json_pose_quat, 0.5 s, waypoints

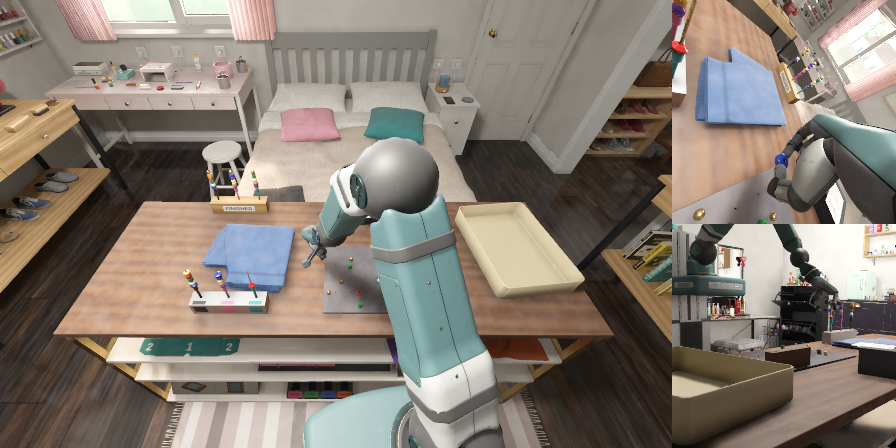R 568 140 972, 8 -16 -98, 89 46 0, 5, tips 18 32 106, 18 60 108, 6 44 62. Base. Head -8 47. Camera -7 162 1680, 69 -10 -71, -14 -99 0
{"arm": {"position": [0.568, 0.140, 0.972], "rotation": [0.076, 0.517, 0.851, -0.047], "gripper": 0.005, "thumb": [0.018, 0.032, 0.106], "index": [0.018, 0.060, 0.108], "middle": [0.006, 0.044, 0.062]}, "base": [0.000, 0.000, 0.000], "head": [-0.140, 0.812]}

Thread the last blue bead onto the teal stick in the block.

{"arm": {"position": [0.529, 0.258, 1.002], "rotation": [0.078, 0.423, 0.902, -0.037], "gripper": 0.000, "thumb": [0.018, 0.036, 0.104], "index": [0.019, 0.053, 0.104], "middle": [0.006, 0.044, 0.063]}}
